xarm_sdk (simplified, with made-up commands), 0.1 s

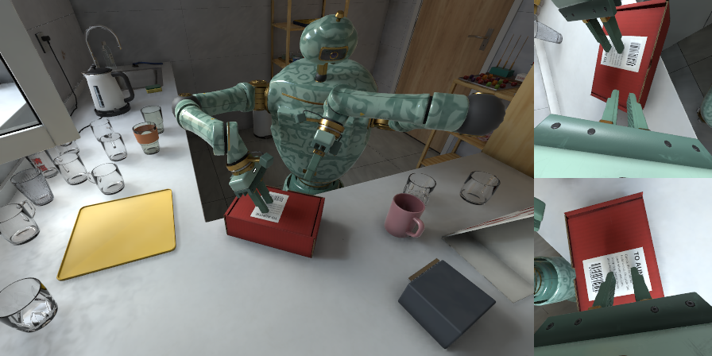R 580 -26 895, -4 47 -88, 100 8 0, 28. L 486 63 950, 55 -19 -81, -83 -7 -55, 16. Base. Camera 1037 171 1369, -73 -31 -61, -38 92 -1
right.set_servo_cartesian([580.1, -25.8, 895.2, 179.8, -28.2, 94.8])
right.set_gripper_position(217)
left.set_servo_cartesian([486.4, 63.2, 950.0, -145.8, -11.1, -92.8])
left.set_gripper_position(124)
base.move(0.0, 0.0, 0.0)

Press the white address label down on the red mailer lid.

right.set_servo_cartesian([580.6, -25.9, 890.2, 180.4, -28.0, 94.5])
right.set_gripper_position(218)
left.set_servo_cartesian([488.0, 111.0, 968.0, -152.6, -13.8, -92.8])
